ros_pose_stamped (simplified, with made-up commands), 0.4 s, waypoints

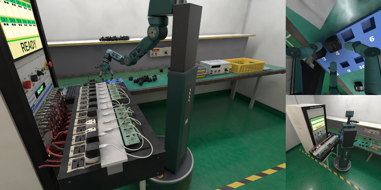R 604 24 93, -6 4 -100, -11 -99 -3, 60, tips 0 -38 152, 33 19 152, -33 19 152. Base. Camera -469 917 540, 54 -73 -41, -81 -59 -2
pose: {position: {x: 0.6044, y: 0.0238, z: 0.0931}, orientation: {x: -0.998, y: 0.054, z: 0.029, w: 0.018}}
gripper: {position: 0.0597}
thumb: {thumb_x: 0.0000, thumb_y: -0.0380, thumb_z: 0.1523}
index: {index_x: 0.0332, index_y: 0.0192, index_z: 0.1521}
middle: {middle_x: -0.0330, middle_y: 0.0191, middle_z: 0.1523}
base: {forward: 0.0000, left: 0.0000, turn_left: 0.000}

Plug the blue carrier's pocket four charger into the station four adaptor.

pose: {position: {x: 0.6023, y: 0.0250, z: 0.0526}, orientation: {x: -0.998, y: 0.059, z: 0.029, w: 0.018}}
gripper: {position: 0.0598}
thumb: {thumb_x: 0.0000, thumb_y: -0.0379, thumb_z: 0.1522}
index: {index_x: 0.0332, index_y: 0.0190, index_z: 0.1519}
middle: {middle_x: -0.0329, middle_y: 0.0193, middle_z: 0.1523}
